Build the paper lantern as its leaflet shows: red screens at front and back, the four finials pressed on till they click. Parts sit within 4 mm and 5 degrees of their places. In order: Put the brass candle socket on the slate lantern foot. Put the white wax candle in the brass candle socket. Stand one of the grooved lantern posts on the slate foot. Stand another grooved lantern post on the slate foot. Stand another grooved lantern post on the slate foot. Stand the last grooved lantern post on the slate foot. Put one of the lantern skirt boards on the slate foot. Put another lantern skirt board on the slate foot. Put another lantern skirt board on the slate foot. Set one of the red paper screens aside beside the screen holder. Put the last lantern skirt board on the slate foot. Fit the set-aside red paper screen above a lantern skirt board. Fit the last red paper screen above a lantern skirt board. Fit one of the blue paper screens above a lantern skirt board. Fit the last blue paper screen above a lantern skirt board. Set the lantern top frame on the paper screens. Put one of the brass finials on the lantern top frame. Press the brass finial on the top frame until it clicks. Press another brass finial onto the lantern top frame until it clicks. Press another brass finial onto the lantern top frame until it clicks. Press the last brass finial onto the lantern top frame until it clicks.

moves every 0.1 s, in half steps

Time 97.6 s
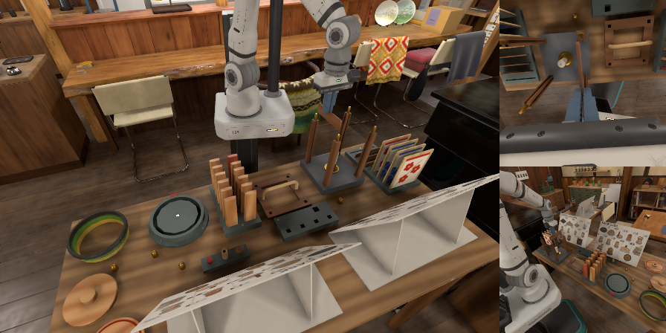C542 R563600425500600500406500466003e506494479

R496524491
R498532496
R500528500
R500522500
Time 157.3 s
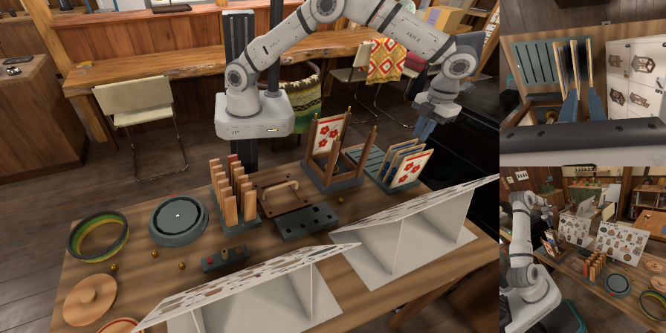C542 R638617409499600500534500406016e562530453

R527570486
R510572494
R503564499
R500550500
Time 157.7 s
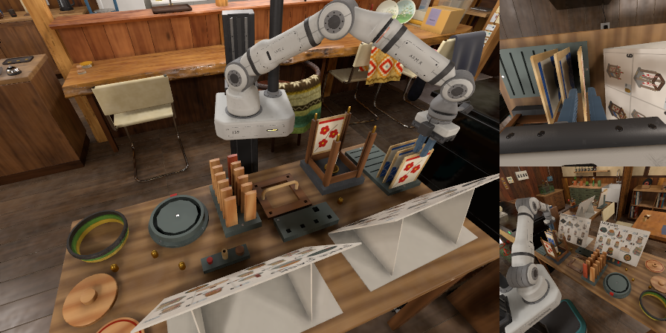C542 R642630407500600500534500406016e567539450

R500530500
hold
hold
hold
hold
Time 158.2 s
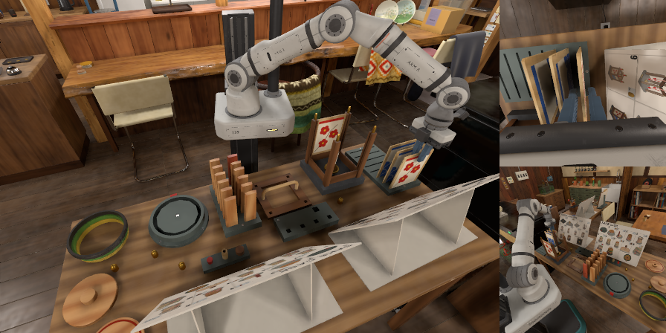C542 R642635407500600500534500406016e568540449

R500500500500500500484
hold
hold
hold
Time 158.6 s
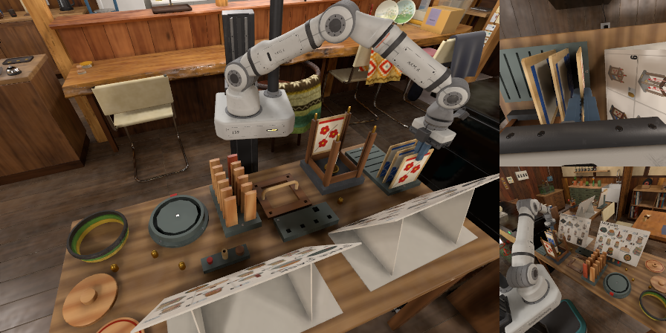C542 R642635407500600500534500406004e568540449

R500496500
R500476500
R499452502
R497418501
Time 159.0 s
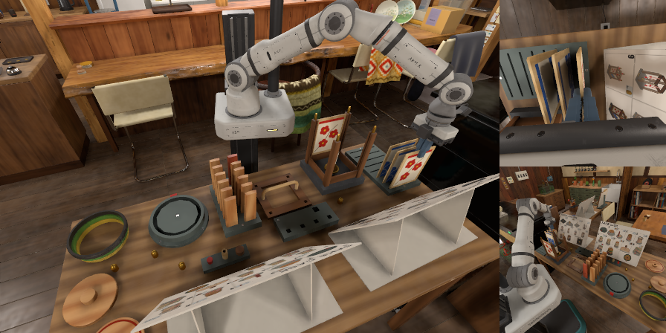C542 R642630407500600500534500406003e567538450

R497392501
R493374500
R486366501
R477364500
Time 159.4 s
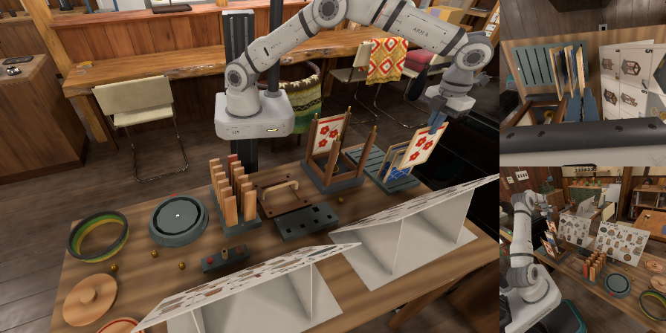C542 R640605407500600500534500406003e561529453

R468368502
R454374503
R438384502
R420408501
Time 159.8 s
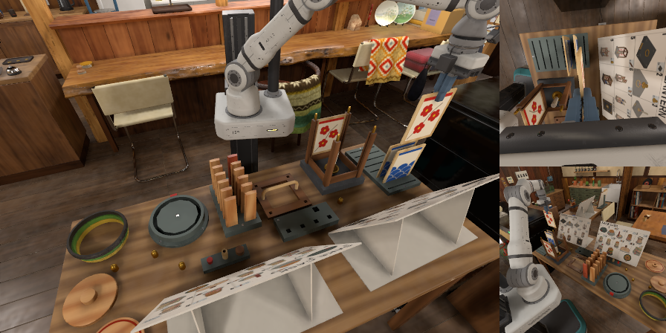C542 R633581407501600500534500406003e551519456

R409434504
R393464504
R381484504
R374494504
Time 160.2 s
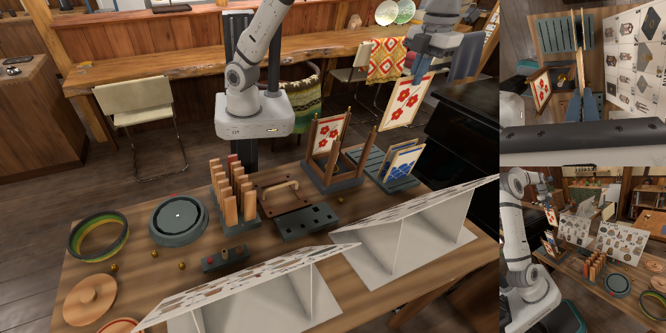C542 R612570408501600500534500406003e534505463

R381498504
R406502505
R435504503
R465508500
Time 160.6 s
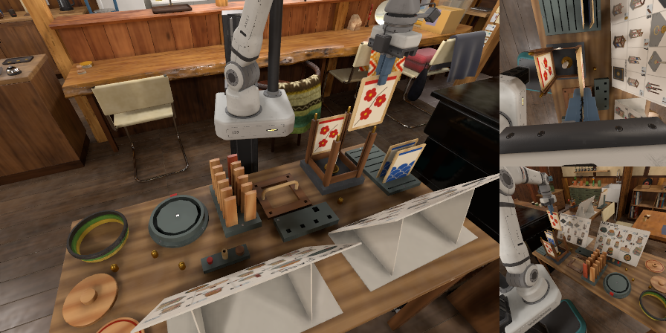C542 R588570409501600500534500406003e519498469

R485508498
R496504500
hold
hold
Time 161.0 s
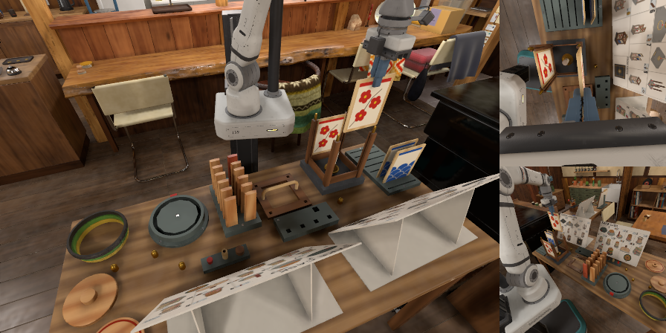C542 R586571409500600500534500406003e518498470

hold
R498506503500502500500
R493512508500504500500
R494520506500504500500
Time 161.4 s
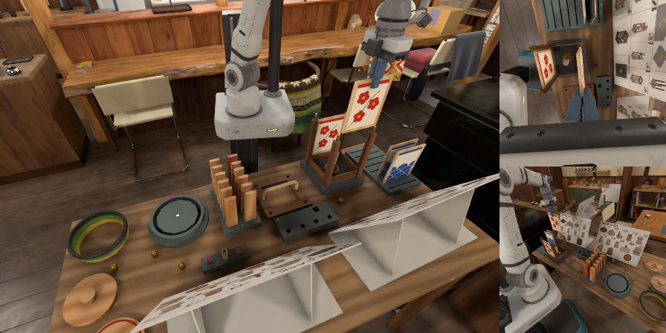C542 R585572410500600500533500405003e517497470

R496528502
R500528500
R500522500
R500518500
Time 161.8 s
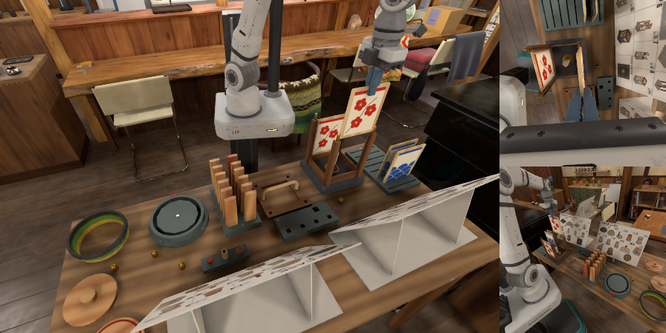C542 R585578410500600500532500405003e518498470

R500516500
R500510500
hold
hold
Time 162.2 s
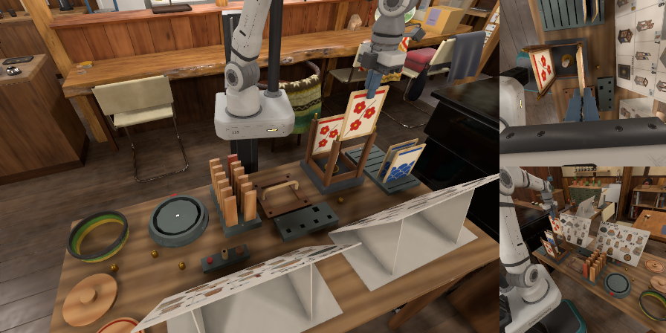C542 R585580410500600500532500405003e518498470

R500524500
R500552500
R500578500
R500592500
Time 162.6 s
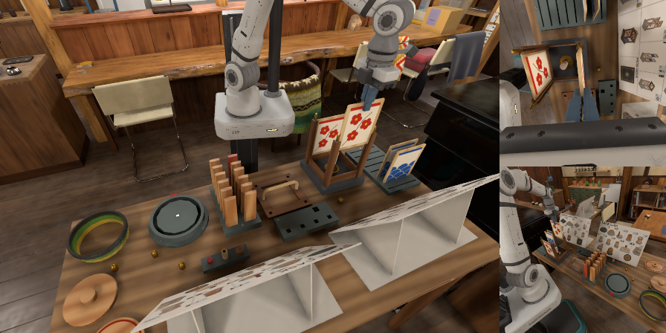C542 R585592410500600500532500405003e520499468

R500600500
R500598500
R500590500
R499580502
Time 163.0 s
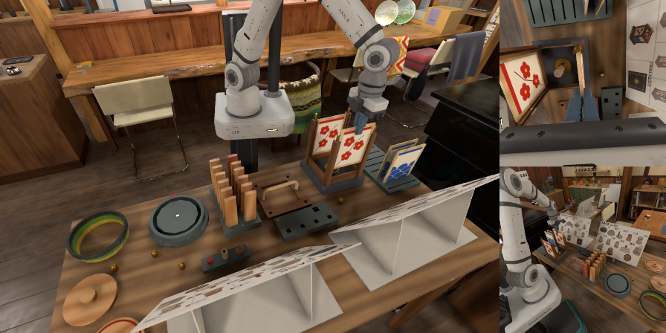C542 R585612410500600500532500405003e527503462

R500560500
R500540500
R499520502
hold
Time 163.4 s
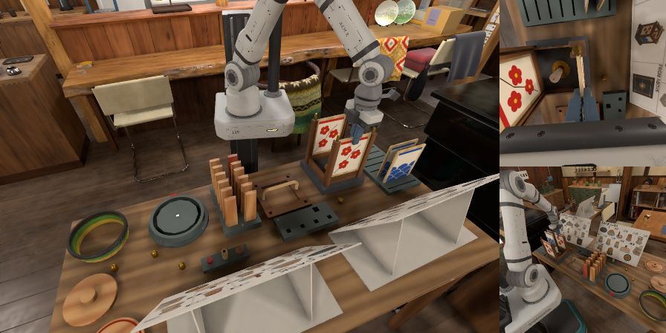C542 R585620410500600500532500405003e530505459

hold
hold
R500498500500500500513
hold
hold
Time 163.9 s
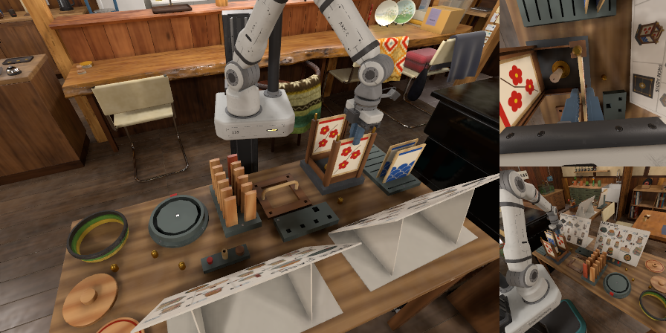C542 R585620410500600500532500405015e530505459

hold
hold
hold
hold
R500474500
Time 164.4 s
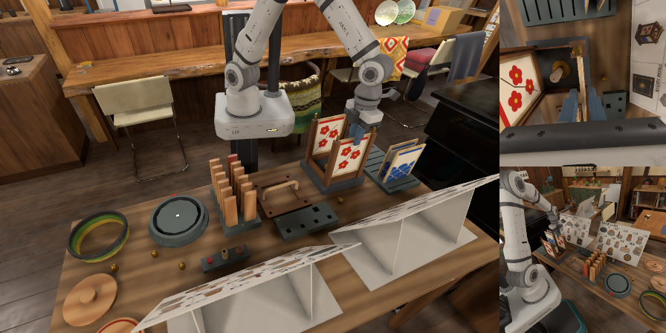C542 R585620410500600500532500405016e530505459

R500450500
R508440502
R520446505
R549456511
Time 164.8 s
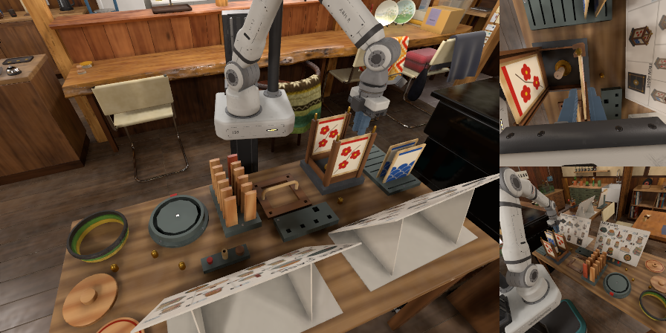C542 R587609411500600500532500405016e527503463

R578466518
R604482525500498500500
R619494527
R622510529500498500500
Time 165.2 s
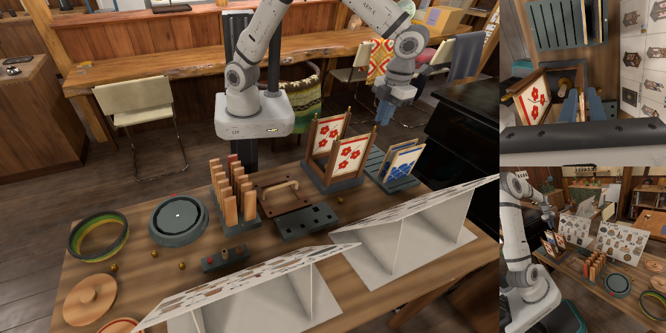C542 R607604415500600500533500406016e537507462

R620522530
R607538527
R592554522501498498500
R568572515
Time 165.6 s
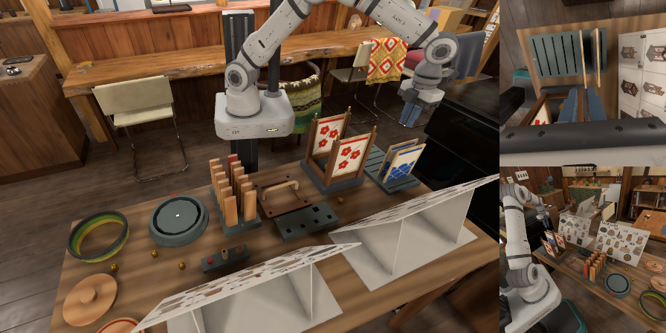C542 R628609420499600500534500406016e554519461

R545582511
R520582505
R506576501
R500564500
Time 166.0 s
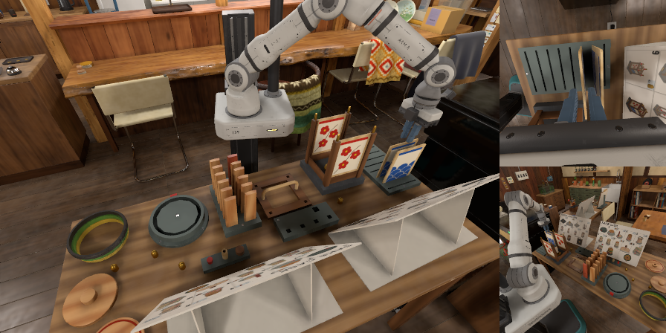C542 R636628422500600500534500406016e562528458

R500552500
R500528500
hold
hold
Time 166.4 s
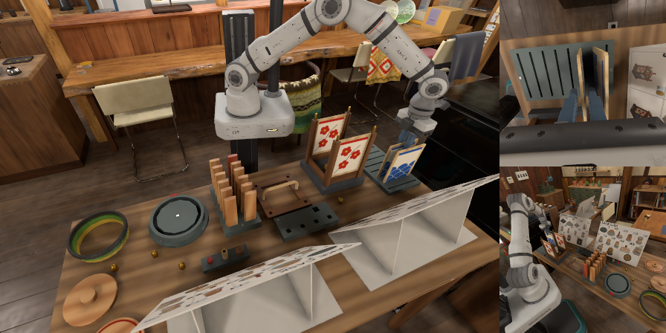C542 R636635422500600500534500406016e564530457

hold
R500500500500498500484
hold
R500500500500500500500
hold
